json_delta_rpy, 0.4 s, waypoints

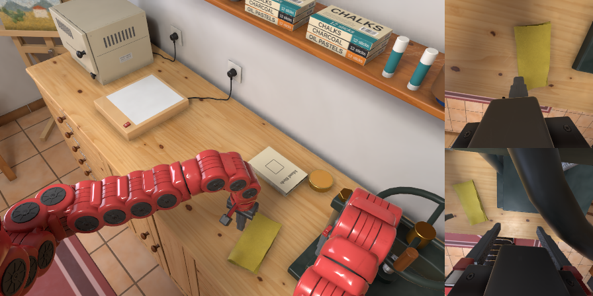R 683 -203 235, 0 0 -100, 0 -100 0, 80. L 645 69 99, 1 0 -100, 28 -96 0, 0. Camera 270 -251 1002, 45 49 -75, 73 -68 0

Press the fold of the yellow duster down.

{"right": {"position": {"x": 0.4, "y": 0.2, "z": -0.2}, "rotation": {"roll": 0.0, "pitch": -0.1, "yaw": 0.0}}, "left": {"position": {"x": -18.1, "y": -14.4, "z": -15.8}, "rotation": {"roll": -0.1, "pitch": 0.1, "yaw": 0.4}}}
